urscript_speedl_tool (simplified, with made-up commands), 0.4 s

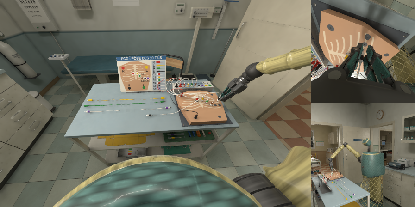R 482 520 539, -38 92 -3, 7 0 -100, 14. Base. Head -8 47. Camera 1454, 0 73 68, 100 0 0

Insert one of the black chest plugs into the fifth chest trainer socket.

speedl(in_tool([0.014, 0.000, 0.042, 0.00, 0.00, 0.00]), a=5)
rq_move(238)
set_base([0.000, 0.000, 0.000])
set_head([0.00, 0.00])
